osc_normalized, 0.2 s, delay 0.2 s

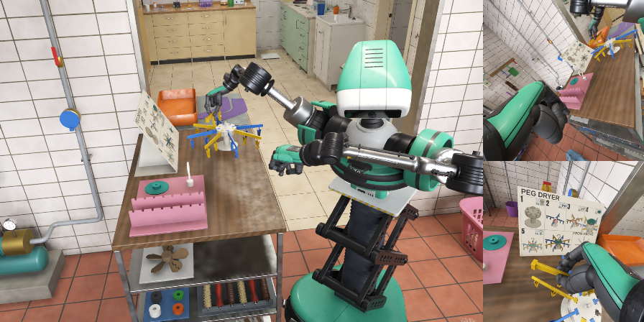R 136 -730 221, 34 11 -93, 37 -93 2, 2, tips 15 38 124, 23 54 126, 6 55 125, -10 43 56, -22 42 50. L 453 -80 305, 0 -36 -93, -2 93 -36, 0, tips 21 -44 80, 17 -48 124, 6 -44 74, -10 -40 66, -22 -39 60. Base. Camera 1230 525 907, -62 -61 -49, -69 72 -4

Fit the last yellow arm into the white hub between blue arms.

[-0.304, -0.089, -0.039, 0.002, -0.005, -0.055, 0.99, -0.007, -0.002, 0.000, 0.000, 0.000, 0.000, 0.000, 0.000, 0.000, 0.000, 0.000, 0.000, 0.000, 0.000, 0.000, 0.000, 0.000, 0.000, 0.000, 0.000, 0.000, 1.00, 0.000, 0.000, 0.000, 0.000, 0.000, 0.000, 0.000, 0.000, 0.000, 0.000, 0.000, 0.000, 0.000, 0.000, 0.000, 0.000, 0.000, 0.000]
